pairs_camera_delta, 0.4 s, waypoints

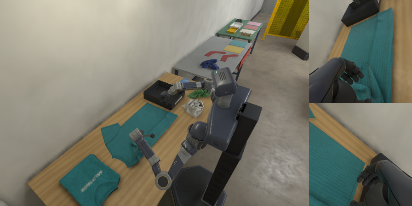R 91 -7 1589, 1 77 64, -82 -36 44, 42, tips 15 18 125, 21 75 126, 4 75 126, -13 76 121, -28 77 110. L -98 285 1273, 1 77 64, 0 64 -77, 47, tips 15 -16 125, 21 -78 125, 4 -78 125, -12 -79 122, -28 -81 109. Base. Camera 1987, 0 -77 -64

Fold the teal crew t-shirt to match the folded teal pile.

R: position x=+0 y=+0 z=+0 rotation rx=+0.6 ry=+0.0 rz=-0.1 grip=-1 thumb thumb_x=+0 thumb_y=+0 thumb_z=+0 index index_x=+0 index_y=+0 index_z=+0 middle middle_x=+0 middle_y=+0 middle_z=+0 ring ring_x=+0 ring_y=+0 ring_z=+0 little little_x=+0 little_y=+0 little_z=+0 | L: position x=+0 y=+0 z=+0 grip=+1 thumb thumb_x=+0 thumb_y=+0 thumb_z=+0 index index_x=+0 index_y=+0 index_z=+0 middle middle_x=+0 middle_y=+0 middle_z=+0 ring ring_x=+0 ring_y=+0 ring_z=+0 little little_x=+0 little_y=-1 little_z=+0 | base forward=+87 left=-1 turn_left=-0.1
